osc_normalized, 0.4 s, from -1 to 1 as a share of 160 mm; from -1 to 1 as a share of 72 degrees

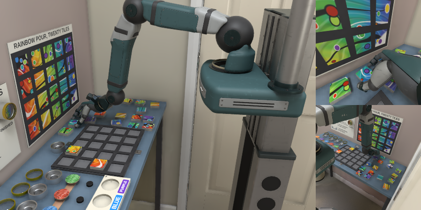R 668 -147 16, 59 35 -73, 51 -86 0, 39, tips 16 9 124, 15 84 125, 6 43 74. Base. Camera 227 899 593, 7 -91 -41, -100 -9 2

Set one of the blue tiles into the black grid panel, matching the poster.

[0.000, 0.000, 0.000, 0.000, 0.000, 0.000, 0.35, 0.001, 0.038, 0.000, -0.002, -0.030, 0.000, 0.000, 0.000, 0.000, 0.000, 0.000, 0.000]
